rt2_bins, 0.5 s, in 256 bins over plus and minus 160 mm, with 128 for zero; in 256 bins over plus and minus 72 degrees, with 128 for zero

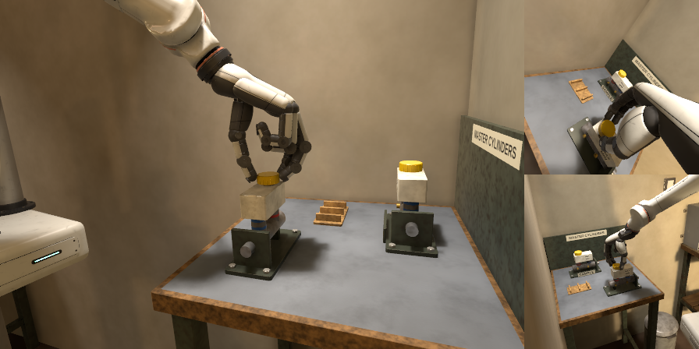R 496 370 153, 0 0 -100, 81 59 0, 38, tips 21 34 177, 34 93 178, 9 94 178, -14 57 94, -30 55 84. Base. Camera 795 -132 277, -52 83 -22, 85 52 -6

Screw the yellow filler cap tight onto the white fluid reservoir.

0 127 128 128 128 128 113 219 129 141 125 127 123 126 128 123 126 128 128 123 129 129 123 128 128 128
